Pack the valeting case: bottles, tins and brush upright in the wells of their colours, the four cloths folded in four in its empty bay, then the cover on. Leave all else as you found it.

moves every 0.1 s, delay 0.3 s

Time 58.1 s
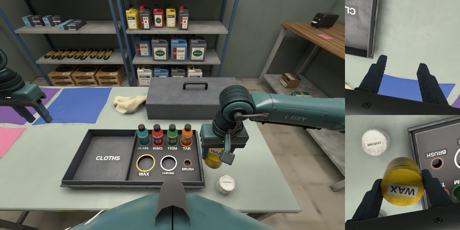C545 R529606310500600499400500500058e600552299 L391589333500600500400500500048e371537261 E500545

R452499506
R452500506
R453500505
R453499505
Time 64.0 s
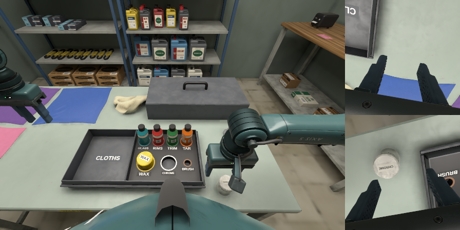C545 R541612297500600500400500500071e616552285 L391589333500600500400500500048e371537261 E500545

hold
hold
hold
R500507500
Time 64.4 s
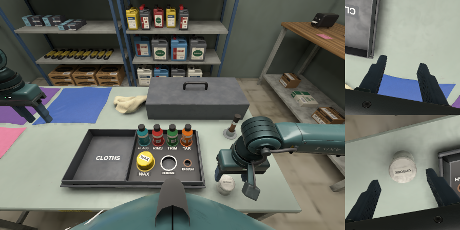C545 R545615296500600500400500500071e618553283 L391589333500600500400500500048e371537261 E500545

R500515500500500501496
R499522499
R499524499500500500497
R499521499
R500516500
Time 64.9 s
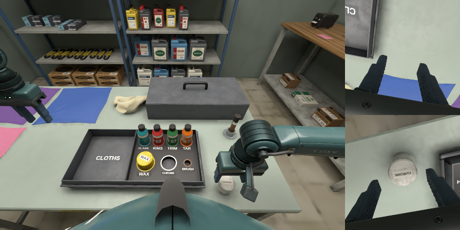C545 R545619296500600500400500500067e618555282 L391589333500600500400500500048e371537261 E500545

R500509500
R500503500
hold
hold
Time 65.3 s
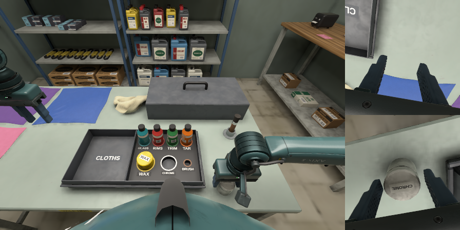C545 R545628296500600500400500499064e617559282 L391589333500600500400500500048e371537261 E500545

hold
R500500500500501500496
hold
R500500500500500500496
hold
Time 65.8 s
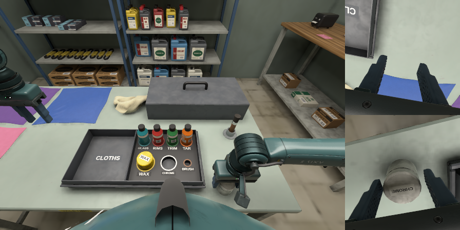C545 R545628296500600500400500500062e617559282 L391589333500600500400500500048e371537261 E500545

R500500500500500500496
hold
R500500500500500500496
hold
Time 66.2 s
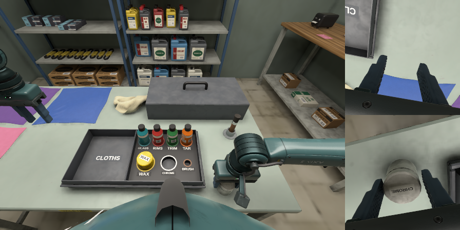C545 R545628296500600500400500500054e617559282 L391589333500600500400500500048e371537261 E500545

R500500500500500500496
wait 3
R500492500
R500483500
R500471500
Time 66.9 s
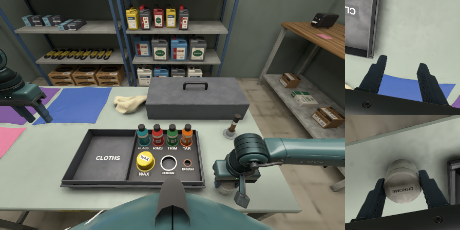C545 R545628296500600500400500500050e617559282 L391589333500600500400500500048e371537261 E500545

R499462500
R493459503
R485463507e488484519
R472476512499499500500e477491529
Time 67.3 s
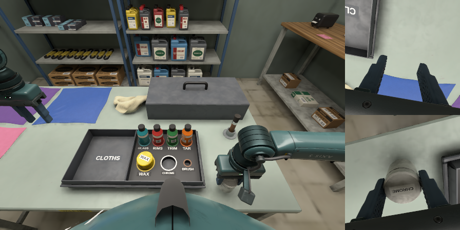C545 R544616296500600500400500500050e618554283 L391589333500600500400500500048e371537261 E500545

R461490517e465499535
R456498518
R456500518
R456500518
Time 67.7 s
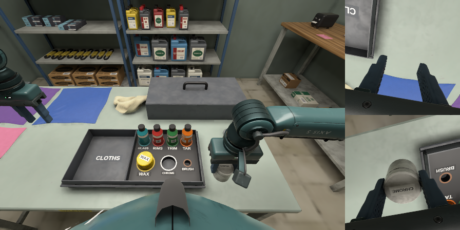C545 R533606301500600499400500499050e608550294 L391589333500600500400500500048e371537261 E500545

R456499519
R456499519
R458500518
R465506515
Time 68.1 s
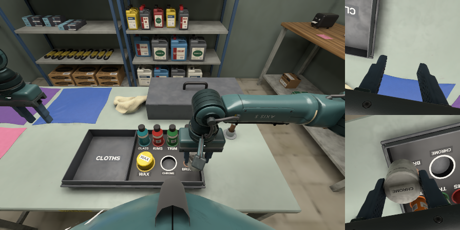C545 R514606309500600499400500499050e589552306 L391589333500600500400500500048e371537261 E500545

R474513511
R485520506
R494524503
R498522501500500501500
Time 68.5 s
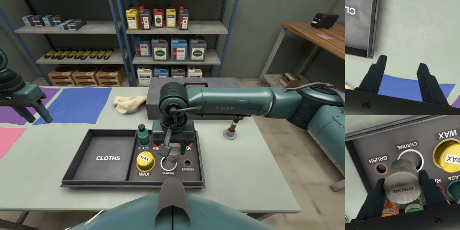C545 R499609315500600499400500500050e574553310 L391589333500600500400500500048e371537261 E500545

R500517500
R500509499
hold
hold
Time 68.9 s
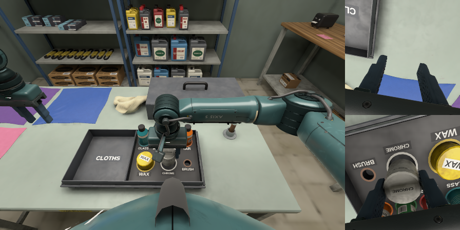C545 R497618316500600499400500499050e572558309 L391589333500600500400500500048e371537261 E500545

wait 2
R501503501
R501506502
R501508502
R500507501
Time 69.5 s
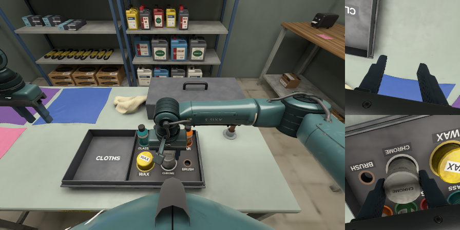C545 R497619316500600500400500499050e572559309 L391589333500600500400500500048e371537261 E500545

R500507500
R499507499
R500508500
R500508501
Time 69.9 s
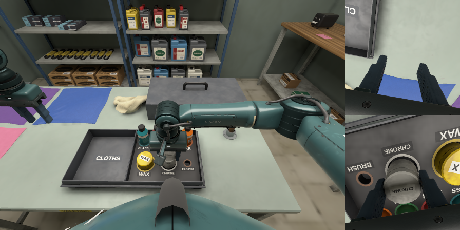C545 R497622316500600499400500499050e572560309 L391589333500600500400500500048e371537261 E500545

R500508500
R500507500
hold
hold
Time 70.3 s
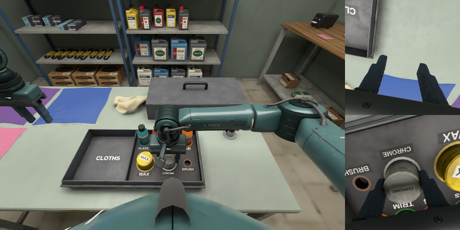C545 R497626316500600499400500499050e571562308 L391589333500600500400500500048e371537261 E500545

hold
R500501501500500500510
R500501501500500500507
hold
hold
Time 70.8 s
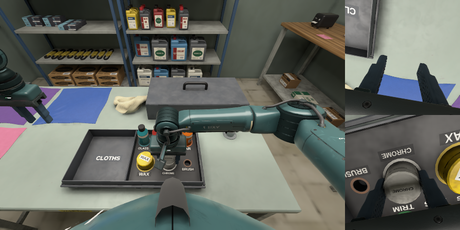C545 R497627316500600500400500499051e571562308 L391589333500600500400500500048e371537261 E500545

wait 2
R500492499
R500484499
R501478500501500500500
R501474501
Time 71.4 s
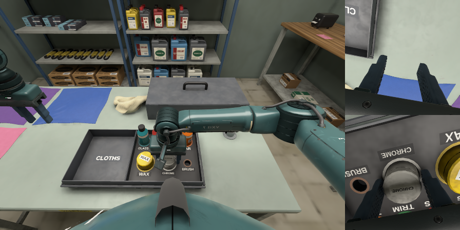C545 R497627316500600499400500499057e571562308 L391589333500600500400500500048e371537261 E500545

R504468502
R510466504501500500500
R523474510504500499500
R535485516507500499497
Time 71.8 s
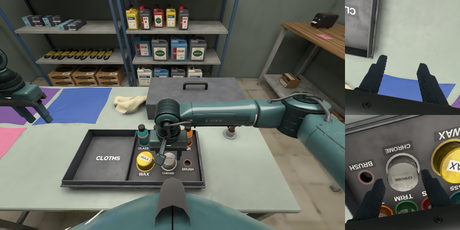C545 R498617316499600500400499499057e573556310 L391589333500600500400500500048e371537261 E500545

R541492519509500500500
R542494519509500500500
R542494519508500500500
R541494519508500500500
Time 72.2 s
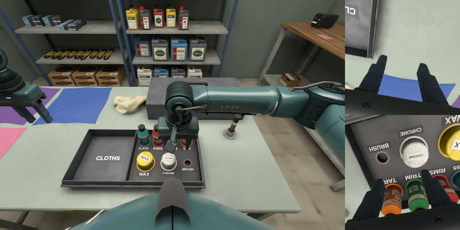C545 R509607321500600508400500499054e586550307 L391589333500600500400500500048e371537261 E500545

R542495518508500500500
R542495518508500500497
R542494519509500499500
R541493519509500499500
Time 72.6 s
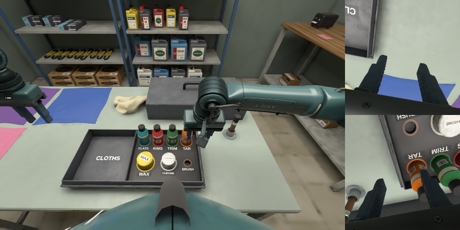C545 R527604330499598521400499499054e602547299 L391589333501600500400501500048e371537261 E500545

R541494519508501500500
R540495519508501500500
R535498517507500500500
R528503514506500500500
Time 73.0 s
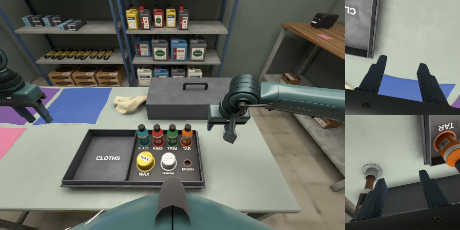C545 R545602338500594533400500499051e615545288 L391589333501600500400501500048e371537261 E500545

R521508512504500500500
R516512511
R512515510
R509517508
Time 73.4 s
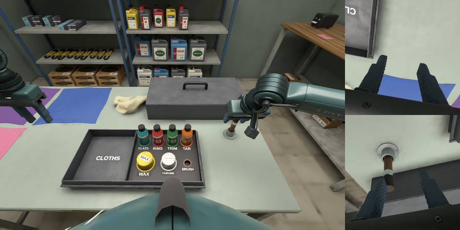C545 R559602345499591542400500500051e622545280 L391589333500600500400500500048e371537261 E500545

R506515507
R505512506
R503507503
hold
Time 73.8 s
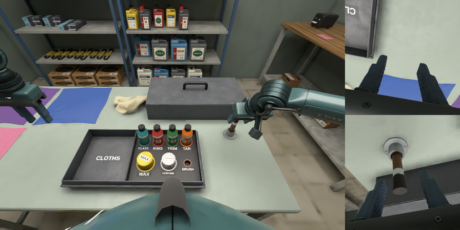C545 R564608349499591542400500500051e622547279 L391589333500600500400500500048e371537261 E500545

hold
hold
R500500500
R500503502500500500496
R500508505
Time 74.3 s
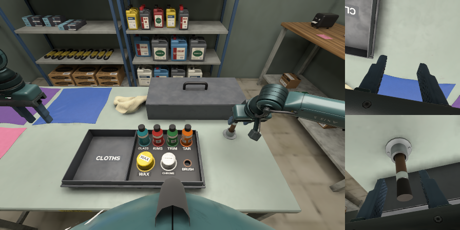C545 R565611350499591542400500499051e622548279 L391589333500600500400500500048e371537261 E500545

R501512508
R501514509500500499496
R501515509
R500513508500500500496
R501509506
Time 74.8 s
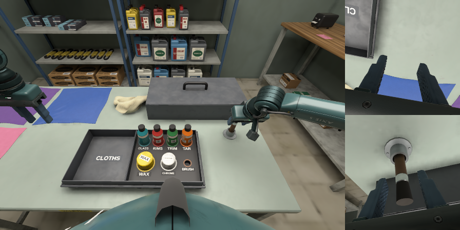C545 R566614353500591542400500500043e620550281 L391589333500600500400500500048e371537261 E500545

R500504502500500500497
R500501500
hold
hold
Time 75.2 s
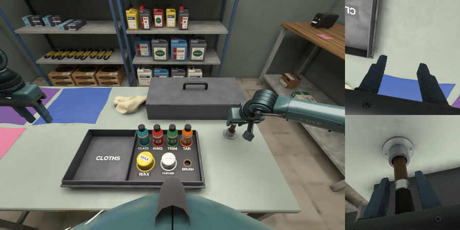C545 R566619356500591542400500499036e619552282 L391589333500600500400500500048e371537261 E500545

R500500500500500500496
hold
R500500500500500500496
hold
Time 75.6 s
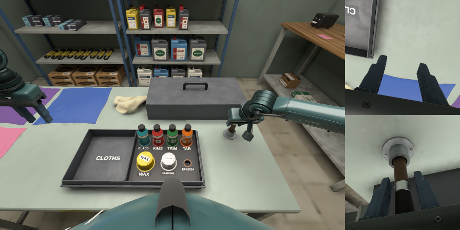C545 R566619356500591542400500499032e619552282 L391589333500600500400500500048e371537261 E500545

R500500500500500500496
hold
R500500500500500500496
hold
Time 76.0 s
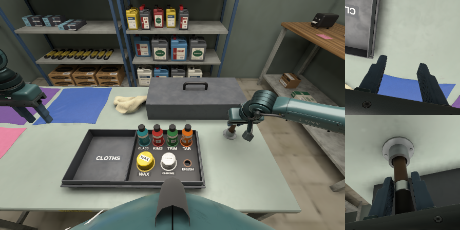C545 R566619356500591542400500499024e619552282 L391589333500600500400500500048e371537261 E500545

R500500500500500500496
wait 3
R500494500
R500488500
R500483500
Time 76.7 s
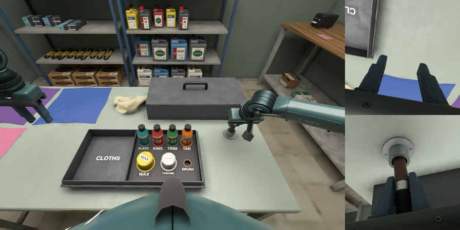C545 R566619356500591542400500499020e619552282 L391589333500600500400500500048e371537261 E500545

R500482500
R500481500
R500479499
R499471498
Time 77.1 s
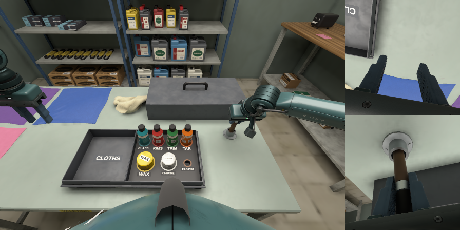C545 R566613356500591542400500499020e620549282 L391589333500600500400500500048e371537261 E500545

R496466494
R488474482e503487498
R480486470
R476495464
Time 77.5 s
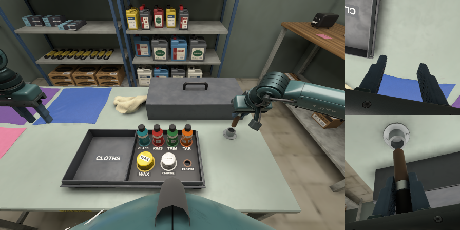C545 R565601354500591542400500499020e621545281 L391589333500600500400500500048e371537261 E500545

R476498462
R475500462
R474501462
R473501464
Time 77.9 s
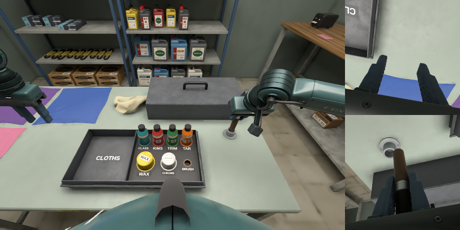C545 R555597340500590543400500499020e621543281 L391589333500600500400500500048e371537261 E500545

R471501466
R465500472
R460500479
R457500488
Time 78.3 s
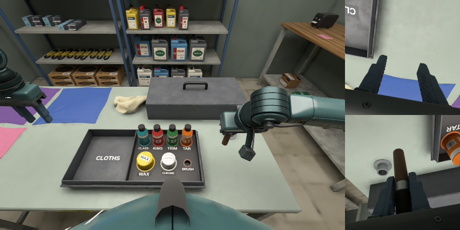C545 R544597324500591542400500500020e617545286 L391589333500600500400500500048e371537261 E500545

R456501494500500501500
R459503498
R466506499
R477512499
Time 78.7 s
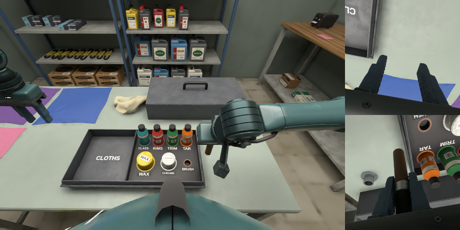C545 R526597318500591542400500500020e600548300 L391589333500600500400500500048e371537261 E500545

R487517499
R495520500
R499521500
R500518500
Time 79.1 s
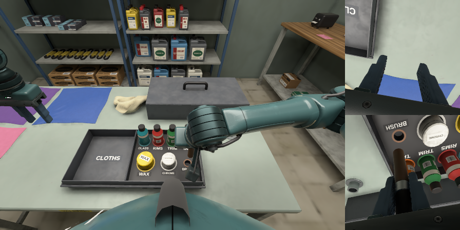C545 R515602317500591542400500500020e589552306 L391589333500600500400500500048e371537261 E500545

R500515500
R500508500
hold
hold
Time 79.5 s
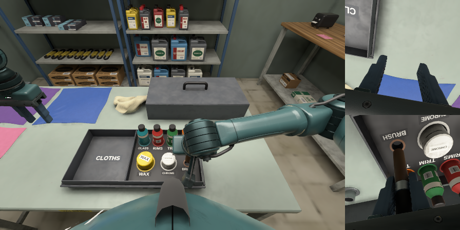C545 R514610317500591542400500500020e589556305 L391589333500600500400500500048e371537261 E500545

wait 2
R500502501
R501505501
R501506501
R500506500
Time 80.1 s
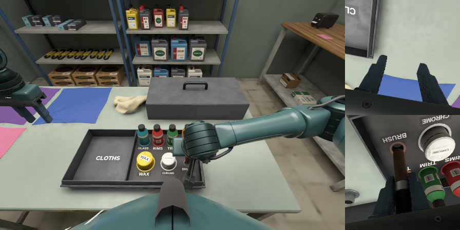C545 R514611317500591542400500500020e589556305 L391589333500600500400500500048e371537261 E500545

R500506500
R500506500
R500506500
R500506500
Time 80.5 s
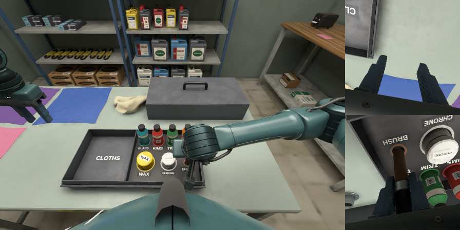C545 R515614317500591542400500499020e589557304 L391589333500600500400500500048e371537261 E500545

R500506500
R500506500
R500506500
R500505500
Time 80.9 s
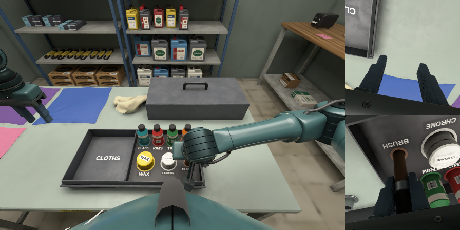C545 R515616317500591542400500500020e589559304 L391589333500600500400500500048e371537261 E500545

R500503500
hold
hold
R500500500500500500520
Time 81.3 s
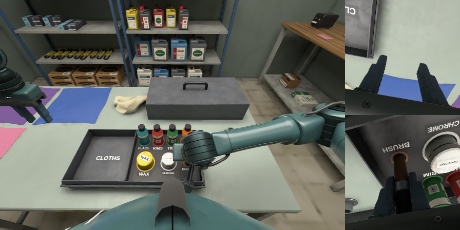C545 R515618317500591542400500500020e589560304 L391589333500600500400500500048e371537261 E500545

hold
hold
hold
hold
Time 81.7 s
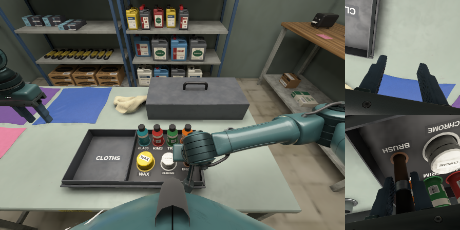C545 R515619317500591542400500499035e589560304 L391589333500600500400500500048e371537261 E500545

hold
hold
R500494498
R500487497
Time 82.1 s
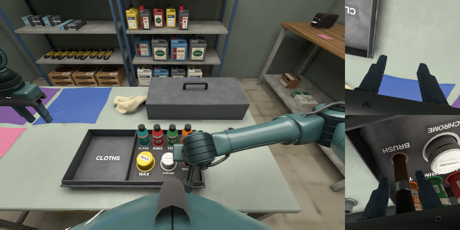C545 R515619317500591542400500499040e589560304 L391589333500600500400500500048e371537261 E500545

R500482496
R500481495
R500480495
R500479495499501499500
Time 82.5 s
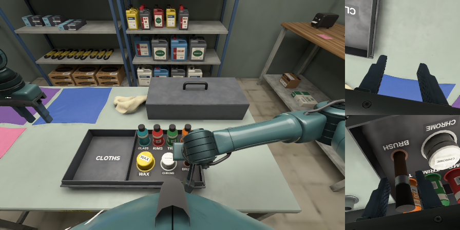C545 R515614316499591542400500500040e589558304 L391589333500600500400500500048e371537261 E500545

R500476496496503499500
R501471498493506500500
R507471501490508501500
R513474502489510502503
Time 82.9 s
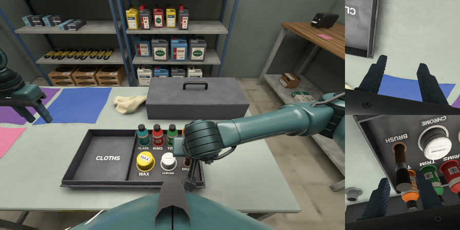C545 R515604314501592540400500501040e588553306 L391589333500600500400500500048e371537261 E500545

R520482503490512502500
R523490504491512503505
R526495505491513503500
R527496505491513503500
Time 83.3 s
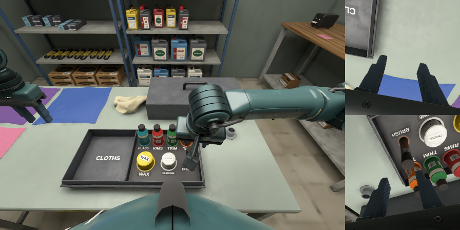C545 R520593315503597526401499516043e593548305 L391589333500600500400500500048e371537261 E500545

R527495505491513502500
R526495504491512502504
R524496504492511503500
R521497504493510502500
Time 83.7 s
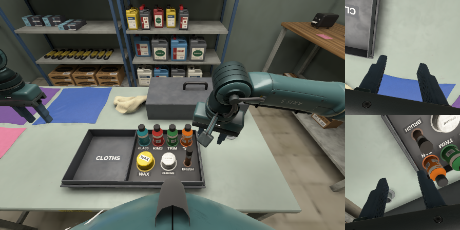C545 R531591317503599512406499535045e603547298 L391589333500600500400500500048e371537261 E500545

R515497503495507501500
R509498502497505501500
R504499501
hold
